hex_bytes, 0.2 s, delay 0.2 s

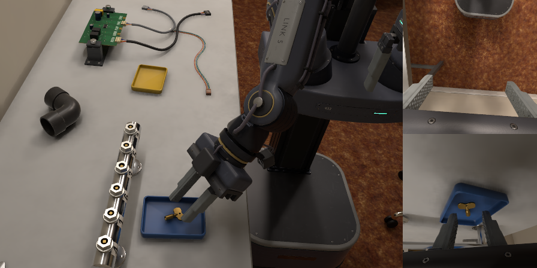R 19 556 403, -56 77 -31, 48 0 -88, 37. L 369 353 517, 0 100 0, 100 0 -2, 110. Camera 591, 6 69 72, 100 -9 0

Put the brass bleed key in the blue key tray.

73E7F8659800800800AAF800800800800800800000
